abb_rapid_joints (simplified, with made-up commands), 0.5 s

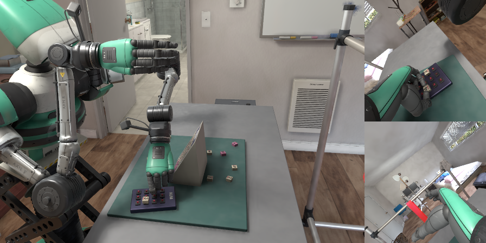R joints 64 2 -25 133 5 -91 99, 498 8 440, 55 83 -13, 84 -53 15, 96, tips 15 -12 123, 21 106 124, 4 106 125, -13 107 122, -28 104 102. L joints 106 37 -103 110 85 -44 11, 467 -21 36, -4 2 -100, -42 91 3, 5, tips 17 -32 107, 18 -59 108, 7 -45 65, -10 -41 57, -22 -41 52. Torso joints 175. Camera 837 -592 575, -39 81 -43, 91 42 -4
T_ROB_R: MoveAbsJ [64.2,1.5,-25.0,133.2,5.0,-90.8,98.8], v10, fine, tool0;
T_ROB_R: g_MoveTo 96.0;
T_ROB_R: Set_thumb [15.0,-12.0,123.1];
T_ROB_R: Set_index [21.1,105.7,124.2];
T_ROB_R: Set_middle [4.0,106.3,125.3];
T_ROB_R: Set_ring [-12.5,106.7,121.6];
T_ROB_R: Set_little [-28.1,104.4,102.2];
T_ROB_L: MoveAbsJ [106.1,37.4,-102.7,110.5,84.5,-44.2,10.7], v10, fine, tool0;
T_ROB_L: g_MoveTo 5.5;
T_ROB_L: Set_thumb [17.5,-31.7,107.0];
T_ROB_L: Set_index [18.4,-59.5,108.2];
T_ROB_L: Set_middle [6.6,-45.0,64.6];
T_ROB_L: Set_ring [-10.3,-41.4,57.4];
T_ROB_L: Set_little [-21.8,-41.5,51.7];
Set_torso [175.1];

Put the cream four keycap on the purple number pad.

T_ROB_L: MoveAbsJ [106.3,37.5,-102.5,110.5,84.8,-44.5,10.6], v10, fine, tool0;
T_ROB_L: Set_thumb [17.5,-30.8,107.0];
T_ROB_L: Set_index [18.3,-60.6,108.3];
T_ROB_L: Set_middle [6.6,-44.6,64.9];
T_ROB_L: Set_ring [-10.3,-40.5,57.4];
T_ROB_L: Set_little [-21.4,-41.5,51.6];
